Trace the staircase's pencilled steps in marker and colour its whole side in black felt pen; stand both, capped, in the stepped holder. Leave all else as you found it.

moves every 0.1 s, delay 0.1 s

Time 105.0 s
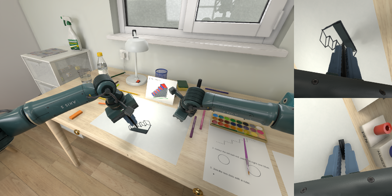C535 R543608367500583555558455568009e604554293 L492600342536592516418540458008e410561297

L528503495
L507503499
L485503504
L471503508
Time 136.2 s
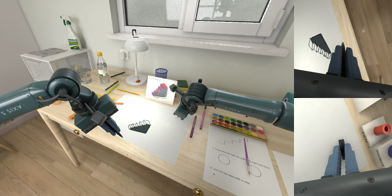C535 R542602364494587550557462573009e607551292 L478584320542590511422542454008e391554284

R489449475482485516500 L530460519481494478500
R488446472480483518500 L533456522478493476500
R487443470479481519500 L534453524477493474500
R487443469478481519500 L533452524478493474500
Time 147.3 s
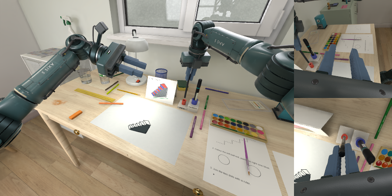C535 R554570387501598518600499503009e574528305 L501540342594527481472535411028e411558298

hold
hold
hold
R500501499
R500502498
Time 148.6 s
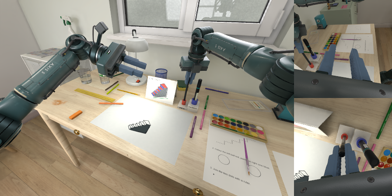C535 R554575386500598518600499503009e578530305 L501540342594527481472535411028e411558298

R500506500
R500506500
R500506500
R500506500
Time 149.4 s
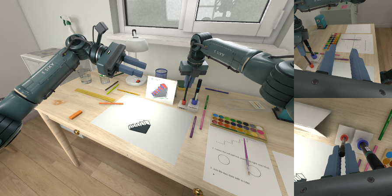C535 R554580386500598518600499503009e579532305 L501540342594527481472535411028e411558298

R500506500
R500500500
hold
R500500501500500500500
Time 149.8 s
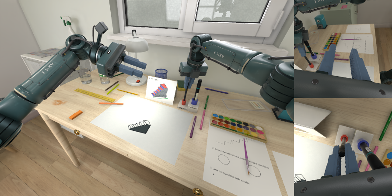C535 R554580386500598519600499503009e579532305 L501540343594527481472535411028e411558298

R500500500
hold
hold
R500500500500500500517
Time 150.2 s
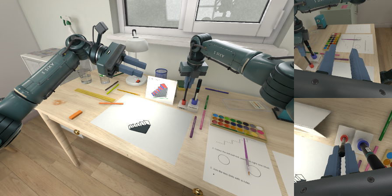C535 R554580386500598519600499503009e579532305 L501540343594527481472535411028e411558298

hold
hold
hold
R500499500
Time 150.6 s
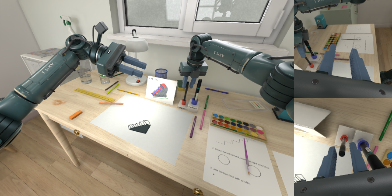C535 R554580386500598519600499503026e579532305 L501540342594527481472535411028e411558298

R500494500
R500488500
R500480500
R500474497
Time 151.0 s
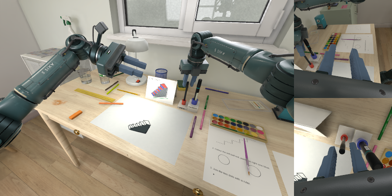C535 R554576386500598519600499503026e578530305 L501540342594527481472535411028e411558298

R500470492
R501470485500500500510
R501474477
R501479472
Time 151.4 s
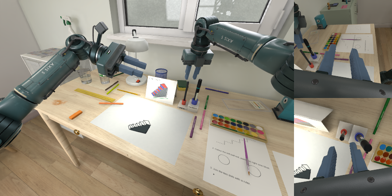C535 R554564380500598519600499503036e584524302 L501540342594527481472535411028e411558298

R501483471
R501488474
R501492481
R501496488
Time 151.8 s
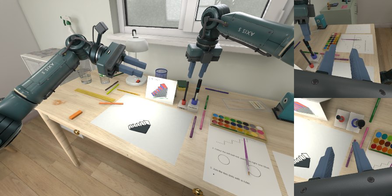C535 R554558370500598519600499503036e593521297 L501540343594527481472535411028e411558298

R500498494
hold
hold
hold
L498504504498497501485
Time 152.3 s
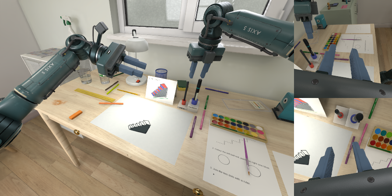C535 R555558368500598518600499503036e595521296 L501540342594527481472535411028e411558298

L496508508497493502500
L493516515494487504500
L490521521491481506500
L488527527489476507500
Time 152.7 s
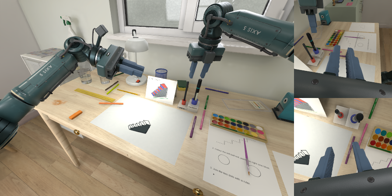C535 R554558368500598518600499503036e595521297 L499543346595529489480530407013e408559296

L485532531488473508500
L483534532487472509500
L482534532486472509500
L482534532486471509500
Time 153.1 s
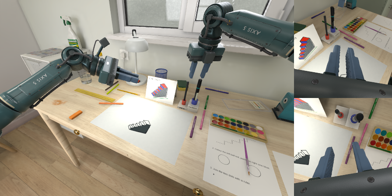C535 R554558368500598518600499503036e595521297 L493556358590540517513513402013e401558292

L481534532487471509500
L481534531487471509500
L480534530486470509500
L480533529486471509500
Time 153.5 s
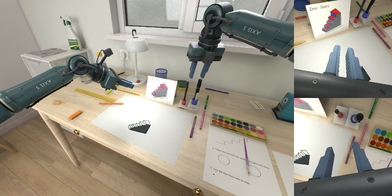C535 R554558368500598518600499503036e595521297 L485572372569559543555497417013e401553293

L480533528487471509500
L480534528487471509500
L480534527487471509500
L479533526486471509500
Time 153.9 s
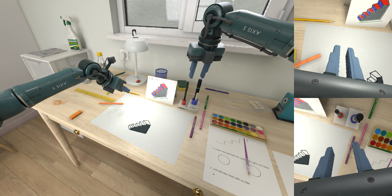C535 R554558368500598518600499503036e595521297 L478585383544573552581493442013e406550297

L480533524486471508500
L482529521488474507500
L485525517490478507500
L490517512493484505500
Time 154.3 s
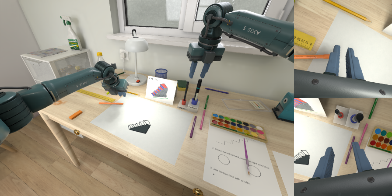C535 R554558368500598518600499503036e595521296 L469598393514587548598495480013e421549304

L494512508495490503500
L496506504497495502500
hold
hold
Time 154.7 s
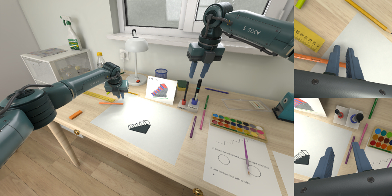C535 R554558368500598518600499503036e594521297 L466604397501591542600500497013e433550306

hold
L501502498
L500505497
L500509495
